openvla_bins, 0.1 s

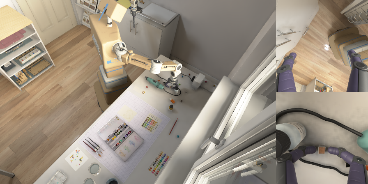R 311 -41 1719, -3 55 84, -97 -20 10, 25, tips 0 -21 130, 0 21 131. L -44 -761 1950, -2 55 84, 5 84 -55, 126, tips 0 75 146, 0 -74 147. Base. Camera 1406, 2 -55 -84

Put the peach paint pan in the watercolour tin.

128 128 128 128 128 128 47 128 130 128 128 126 128 128 128 128 128 128 128 255 128 128 128 128 128 128 128 128 128
